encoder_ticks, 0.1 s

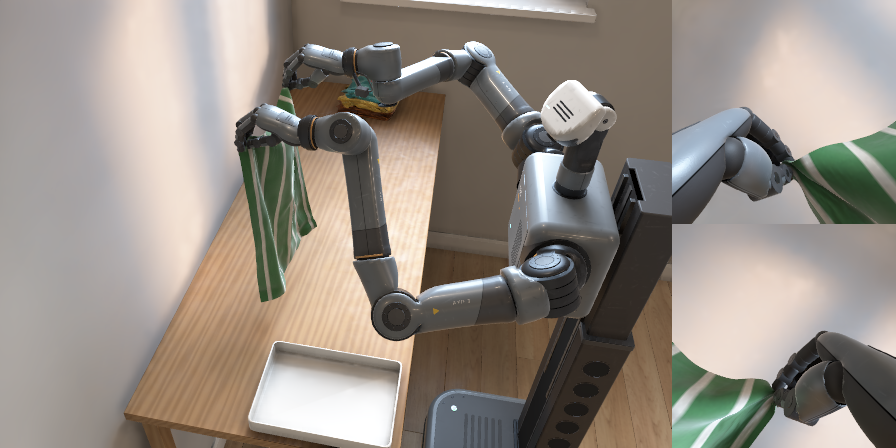R joints 97 76 -70 113 40 -65 73, 670 -159 532, 67 -6 -74, 74 2 67, 0, tips 18 45 121, 24 57 125, 6 55 125, -13 49 121. L joints 69 31 -22 100 17 -78 35, 694 87 531, 67 -5 -74, -72 15 -67, 0, tips 15 -45 121, 24 -54 124, 6 -55 123, -13 -51 121. Torso joints 675. Base. Camera 338 1048 1208, 14 -74 -66, -98 -19 1
3154,2908,1253,3328,2499,1311,2874,0,18,45,121,24,57,125,6,55,125,-13,49,121,2833,2398,1794,3184,2242,1155,2441,0,15,-45,121,24,-54,124,6,-55,123,-13,-51,121,675,0,0,2048

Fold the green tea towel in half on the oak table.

3136,2888,1249,3279,2472,1359,2861,0,22,71,106,22,36,115,6,44,120,-13,48,121,2840,2391,1782,3139,2220,1195,2446,0,22,-72,106,22,-37,116,6,-47,119,-13,-51,121,675,0,0,2048
